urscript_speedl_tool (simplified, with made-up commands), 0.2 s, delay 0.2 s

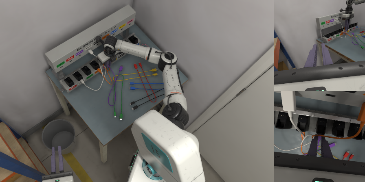R -25 1404 772, -5 100 7, 76 0 65, 12. L -241 1288 242, -18 17 97, 98 3 18, 16. Base. Camera 2254, 10 91 40, 99 -10 0

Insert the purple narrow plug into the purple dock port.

right: speedl(in_tool([0.000, 0.000, 0.000, 0.00, 0.00, 0.00]), a=5)
right: rq_move(202)
left: speedl(in_tool([0.000, 0.000, 0.000, 0.00, 0.00, 0.00]), a=5)
left: rq_move(222)
set_base([0.000, 0.000, 0.00])
